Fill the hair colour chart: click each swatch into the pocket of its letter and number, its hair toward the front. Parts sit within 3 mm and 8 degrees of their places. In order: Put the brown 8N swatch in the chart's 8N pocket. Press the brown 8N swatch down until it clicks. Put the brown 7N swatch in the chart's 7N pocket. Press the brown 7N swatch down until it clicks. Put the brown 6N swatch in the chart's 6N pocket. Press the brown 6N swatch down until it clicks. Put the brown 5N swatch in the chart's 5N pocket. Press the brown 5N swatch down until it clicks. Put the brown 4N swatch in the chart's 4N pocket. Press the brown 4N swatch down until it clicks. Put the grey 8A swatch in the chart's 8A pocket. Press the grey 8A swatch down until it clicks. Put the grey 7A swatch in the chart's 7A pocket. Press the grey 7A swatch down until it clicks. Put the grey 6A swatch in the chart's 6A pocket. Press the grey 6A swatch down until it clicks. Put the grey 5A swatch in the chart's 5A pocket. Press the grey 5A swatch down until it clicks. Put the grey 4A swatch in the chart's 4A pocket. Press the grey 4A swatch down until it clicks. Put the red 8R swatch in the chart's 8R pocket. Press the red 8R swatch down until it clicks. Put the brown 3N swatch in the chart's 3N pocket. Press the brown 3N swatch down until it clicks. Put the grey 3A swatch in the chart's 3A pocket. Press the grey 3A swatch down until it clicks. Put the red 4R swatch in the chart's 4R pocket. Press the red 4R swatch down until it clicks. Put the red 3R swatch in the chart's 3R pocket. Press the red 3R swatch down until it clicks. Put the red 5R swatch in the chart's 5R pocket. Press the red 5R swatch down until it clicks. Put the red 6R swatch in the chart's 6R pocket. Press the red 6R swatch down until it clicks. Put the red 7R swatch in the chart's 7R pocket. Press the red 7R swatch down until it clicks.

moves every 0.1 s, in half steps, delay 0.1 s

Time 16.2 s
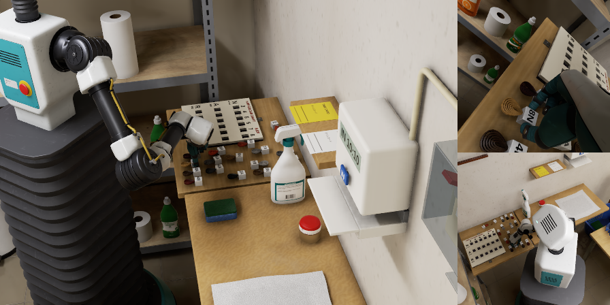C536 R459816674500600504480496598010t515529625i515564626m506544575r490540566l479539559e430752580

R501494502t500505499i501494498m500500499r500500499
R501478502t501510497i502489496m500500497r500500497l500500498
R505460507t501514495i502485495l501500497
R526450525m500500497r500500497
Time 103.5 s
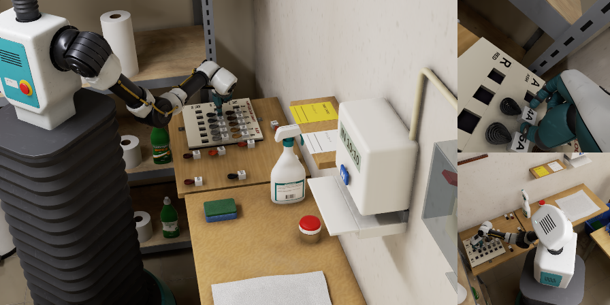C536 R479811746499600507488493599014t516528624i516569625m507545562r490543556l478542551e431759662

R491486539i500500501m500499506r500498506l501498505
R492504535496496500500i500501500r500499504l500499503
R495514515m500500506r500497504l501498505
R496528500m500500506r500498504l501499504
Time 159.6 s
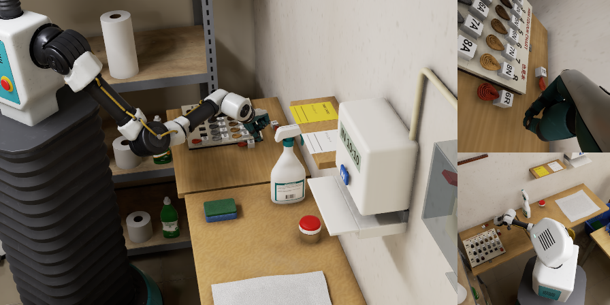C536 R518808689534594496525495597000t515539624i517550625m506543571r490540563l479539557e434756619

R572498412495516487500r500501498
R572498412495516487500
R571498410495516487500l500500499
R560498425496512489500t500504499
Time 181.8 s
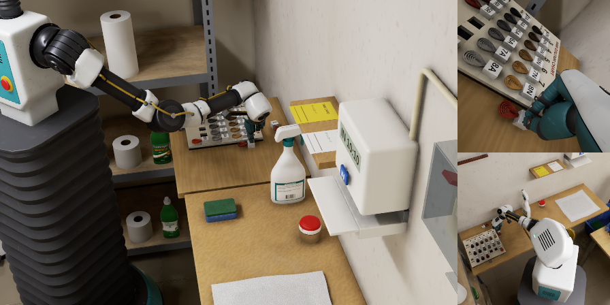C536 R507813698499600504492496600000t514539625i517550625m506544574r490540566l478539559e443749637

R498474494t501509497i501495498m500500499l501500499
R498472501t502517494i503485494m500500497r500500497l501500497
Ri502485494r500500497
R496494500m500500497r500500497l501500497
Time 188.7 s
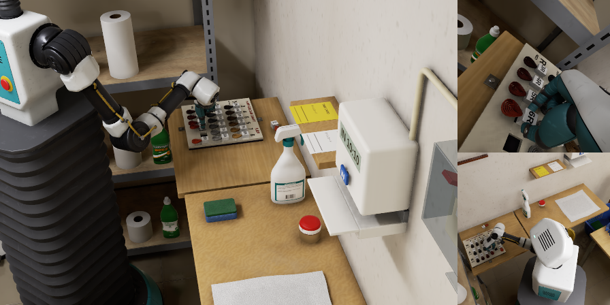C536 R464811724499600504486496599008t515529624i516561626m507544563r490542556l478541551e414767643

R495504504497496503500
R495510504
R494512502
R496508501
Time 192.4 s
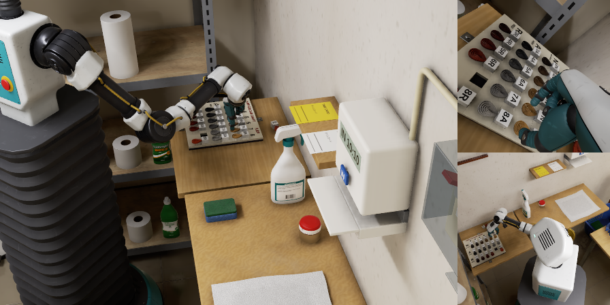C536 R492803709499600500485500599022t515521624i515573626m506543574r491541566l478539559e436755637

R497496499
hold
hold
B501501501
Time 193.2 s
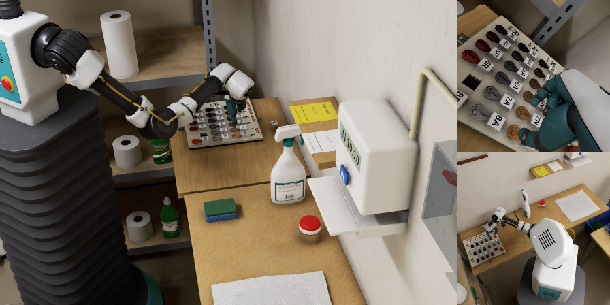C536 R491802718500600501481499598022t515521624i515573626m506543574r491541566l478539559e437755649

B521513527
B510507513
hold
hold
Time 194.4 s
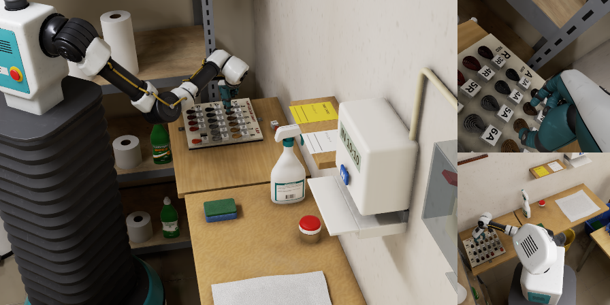C536 R487802737500600500475500597022t515521624i515573626m506543574r491541566l478539559e438755660

R506498498501508502500
R516500498500520504500
R531500493498532507500
R543500489501542508500
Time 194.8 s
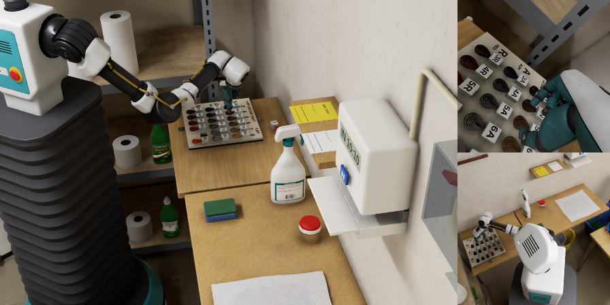C536 R489803736497600500484500599022t515521624i515573626m506543574r491541566l478539559e439754659

R554502484502554512500
R558504483503560514500
R561506482505564513500
R561504482507564512500
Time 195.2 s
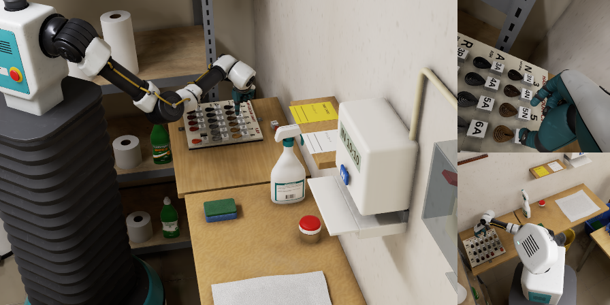C536 R500804734489599503522499598022t515521624i515573626m506543574r491541566l478539559e441752657

R560506482509564512500
R559504481508564510500
R559504481510564509500
R559504481512564509500
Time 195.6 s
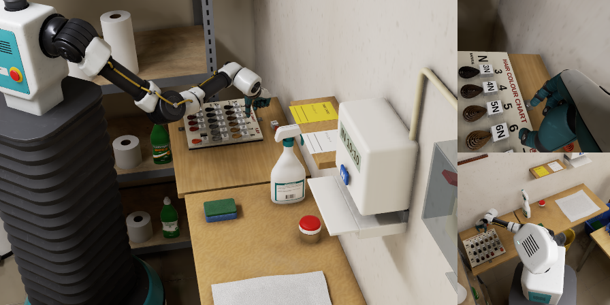C536 R513806730485598515562498578022t515521624i515573626m506543574r491541566l478539559e442752656

R559506481511564507500
R557506481513562506500
R548508487512554504500
R534510489509542501500
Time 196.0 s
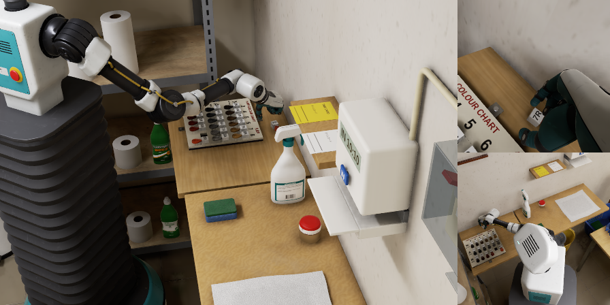C536 R526808727489595529590497544022t515521624i515573626m506543574r491541566l478539559e442752659

R519514493504526500500
R508512497502512499500
R500508500
hold
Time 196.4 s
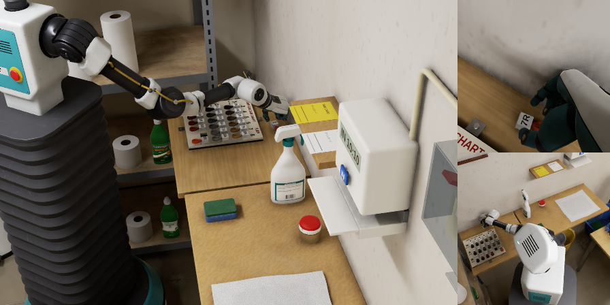C536 R530811726494594534596496529022t515521624i515573626m506543574r491541566l478539559e441751662

hold
hold
hold
R494510500t500505500i500494500
R494522502500498500500
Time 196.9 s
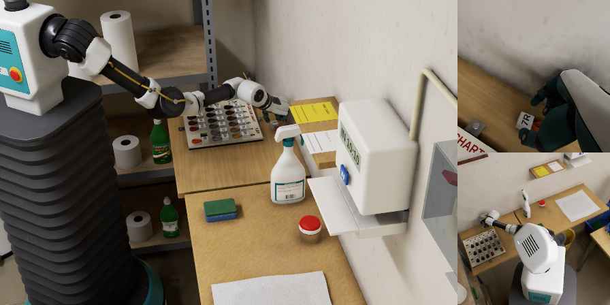C536 R530811726494594534596496529022t515521624i515573626m506543574r491541566l478539559e441752663

R494522502i500494500
R498512501t500504500i500493500
Rt500504500i500494500
Rt500504500i500493500
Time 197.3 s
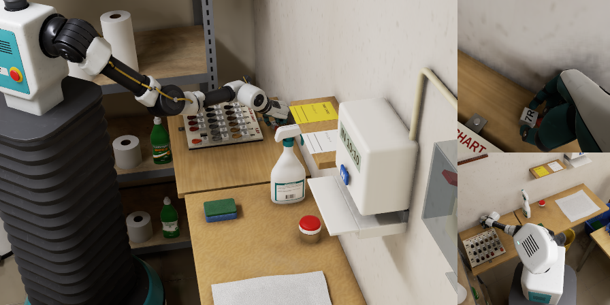C536 R530816727493594534595496530013t515526624i515565626m506543574r491541566l478539559e441751665

Rt500504500i500493500
R496494500i501495498
R496480500t501509497i502491496m500500498r500500498l501500499
R494466500t501515495i502487494m501500497r499500497l501500497
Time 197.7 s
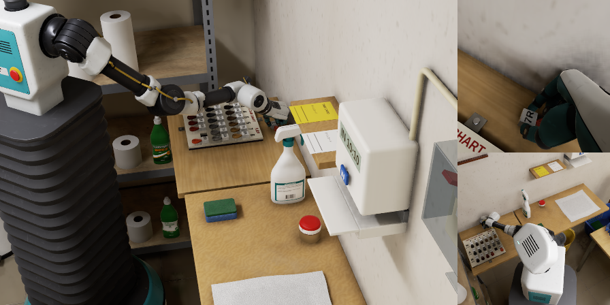C536 R530816727493594534595496530010t515527625i516561626m506543574r491541566l478539559e441751665

R489456498500508500500t502516495i502487495
R476458494500516500500m500500497r500500497
R461466491500526500500i502486496m500500497r500500497l501501498
R450476491500534500500m500500497l501501498
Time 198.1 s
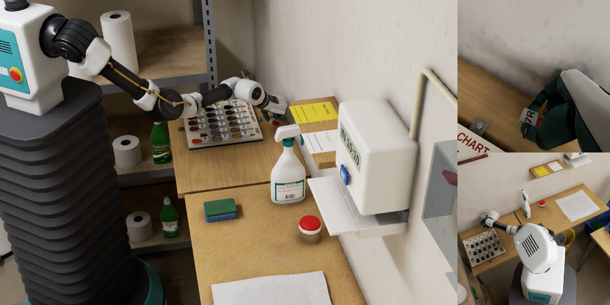C536 R527808726496594534597496523008t515529624i516560625m506543570r490541562l479540556e437755657

R439486490500542500500m500500497r500500497l500500498
R431490487500550500500m500500497l500500498
R420496485500558500500
R413496485500564500500m500500497r500501498l500501498
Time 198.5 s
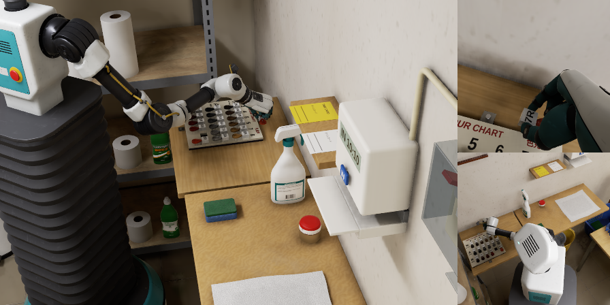C536 R515806723507594533600496492008t515529624i515560626m507544567r490540559l479540553e426763654

R407498485501568502500
R405498486501570502500
R405500486500570500500t501514496m500501498r500501498l500501499
R407500485498570501500
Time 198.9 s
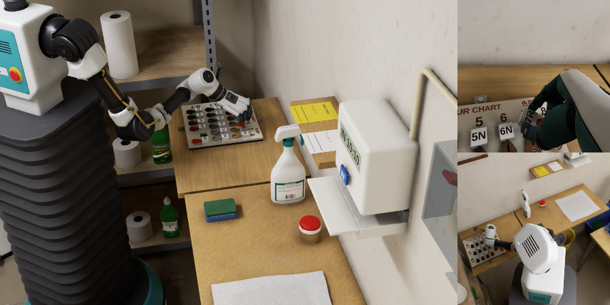C536 R497806720522594528585496447008t515529624i515560626m507544564r490541557l478541552e411769661

R405500486499570503500
R406498488499570503500
R408500487499570503500
R410502488499570503500
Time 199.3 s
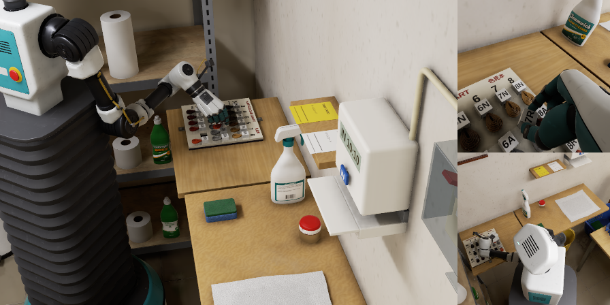C536 R479806716532594514550496413009t515529624i515560626m507545563r490542556l478542551e399769671

R424508492498558501500
R440518494498544501500
R464522496499524503500
R484522497501510502500
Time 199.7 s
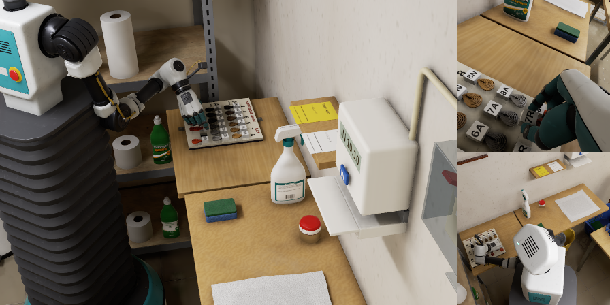C536 R466808713535594501515495401009t515529624i515560626m507545563r490542556l478542551e395768677

R496512500
R498504501
hold
hold
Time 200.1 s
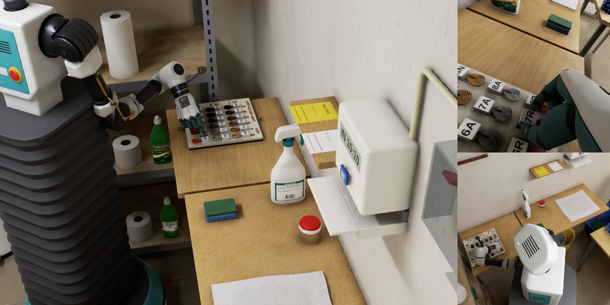C536 R465811713535594501513496401009t515529624i515560626m507545563r490542556l478542551e395768677

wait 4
R501496502
hold
R498498501
hold
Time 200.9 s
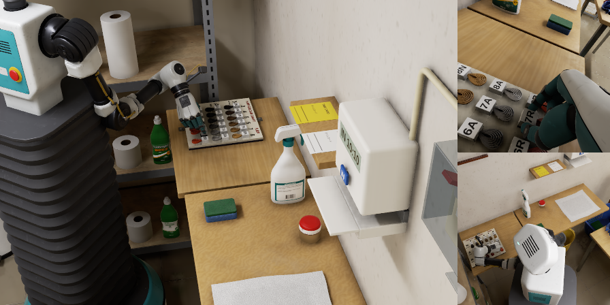C536 R465811713534594501513496401009t515529624i515560626m507545563r490542556l478542551e395768677

hold
R496502501498504501500
R496506500497506503500
R496510501
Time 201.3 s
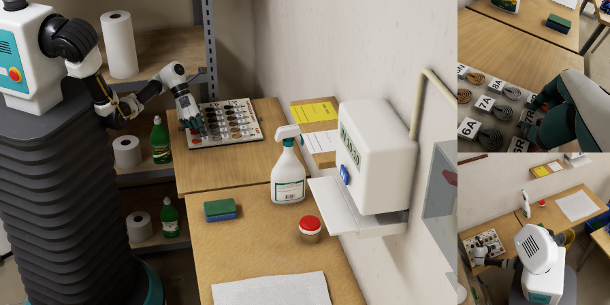C536 R465812713533594499511495401009t515529624i515560626m507545563r490542556l478542551e396768678

R498512501
hold
R497502499
hold
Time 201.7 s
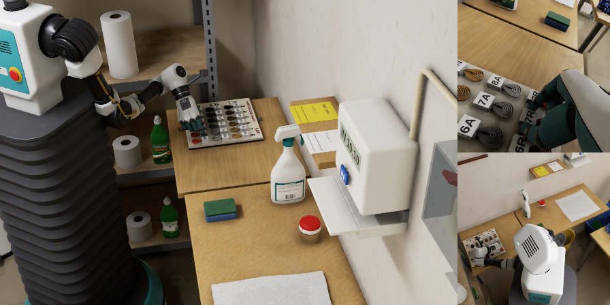C536 R465814714533594498511495401009t515529624i515560626m507545563r490542556l478542551e396768679

hold
R497498503t501511497i502489496r500501500
R498498505t500504499i500496499
Rt500499500i500501500r500499500
Rt500496500i500503500r500499500
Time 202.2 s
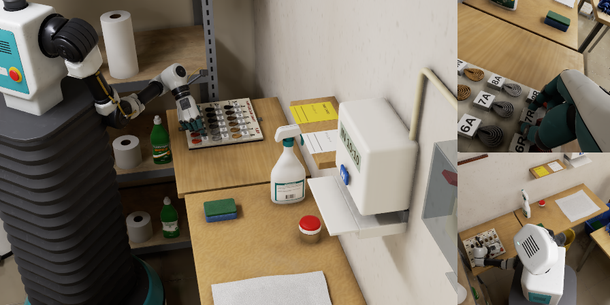C536 R465814714533594498510495401009t515529624i515562626m507545563r490543556l478542551e396767679

Rt500494500i500504500
R498494501t500492500i500508499m500499505r500500503l501498502
R499474503499500498500t500491501m500499504r500499504l500499503
R497454499497500499500t500490501i500504500m500498508r500499507l500498506
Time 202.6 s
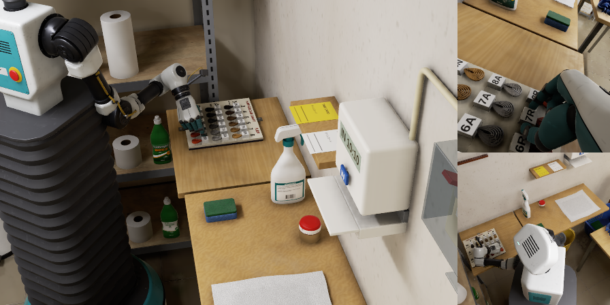C536 R465813714533594498511495401014t515526623i515567625m507544565r491541558l479541552e396767679

R500462483495500498500t500492501m500500506l500500504
R503484463493500498500t500502500i500499500m499500506r499500504l500500502
R503506467492502496500t500505500m500500502l500500502
R501514485493502498500t500506500m500500502r500500502
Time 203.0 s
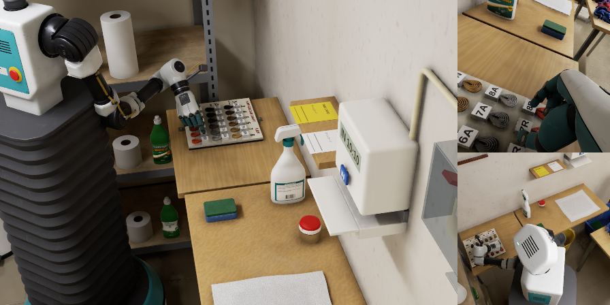C536 R465808710534594495511491401022t515520624i515570625m506543573r490541564l478540557e396768676

R496526500495500498500
R493534505l501500501
R492534501r500500501
hold
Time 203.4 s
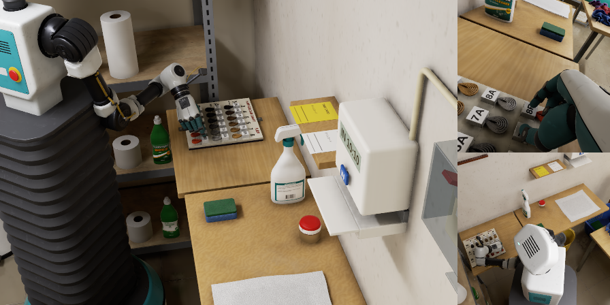C536 R465811710537593494510489401014t518528623i515570625m507543574r490541565l478540559e395768677

R502528493t495495502l500499501
Rt494494502
Rt493493502
R504514492t492477501i499513500
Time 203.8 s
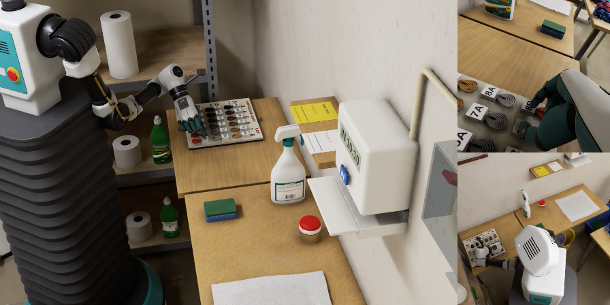C536 R464811710537593495510490401013t519529623i515570625m507543574r490540566l479539560e395768677

R505494490t492470500i500516500
R515476494t491468499
R527466505t492471498
R548454510t500495500
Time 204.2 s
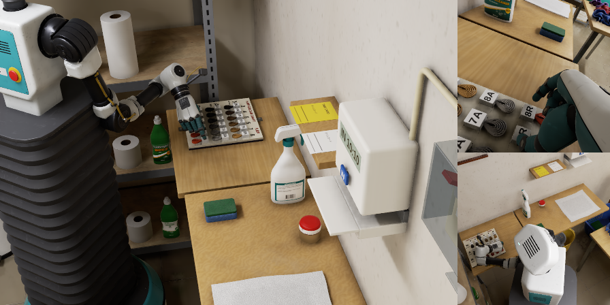C536 R467809708535593493510489401048t511501623i515585625m507543574r490540566l478539560e398768676

R572448512t504509501
R592444513t505513501
R601440514t503509501
R601442514
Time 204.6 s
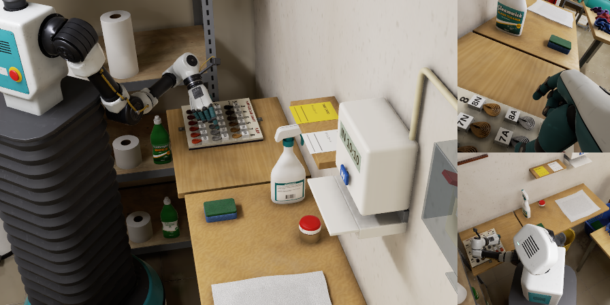C536 R483799711535593492510488401044t514506624i515585625m507543574r490540566l478539560e413762682

R598442513
R583448512
R556462507
R527478503
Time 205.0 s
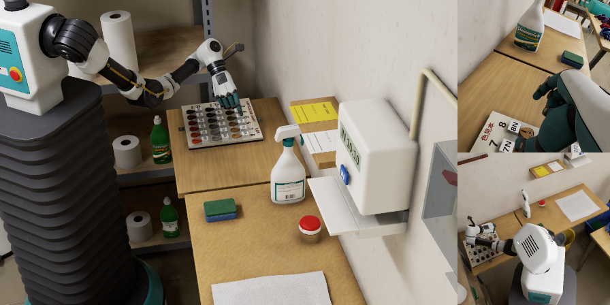C536 R501789714535593492510488401041t515508625i515585625m507543574r490540566l478539560e425753688

R509490501
hold
hold
hold
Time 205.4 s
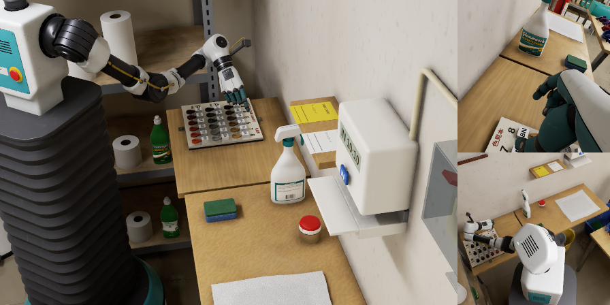C536 R504787714535593493510488401041t515508625i515585625m507543574r490540566l478539560e426752689

hold
R496496500
R495496498
hold
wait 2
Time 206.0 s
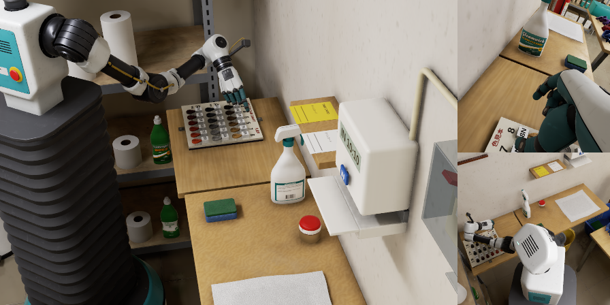C536 R504787714535593493510488401041t515508625i515585625m507543574r490540566l478539560e426752688

hold
hold
hold
hold
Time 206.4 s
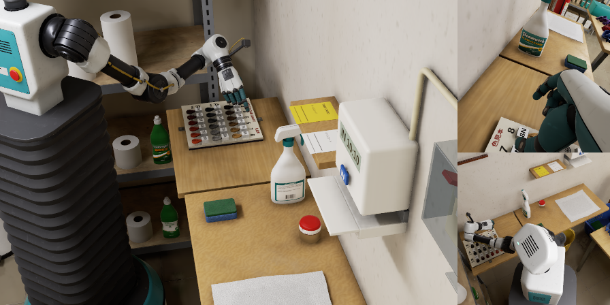C536 R504787714535593493510488401041t515508625i515585625m507543574r490540566l478539560e426752688

hold
hold
hold
hold
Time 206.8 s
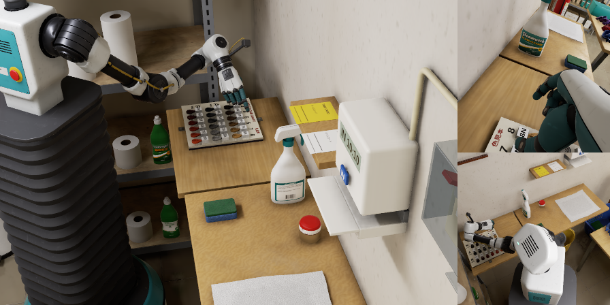C536 R504787714535593493510488401041t515508625i515585625m507543574r490540566l478539560e426752688

done
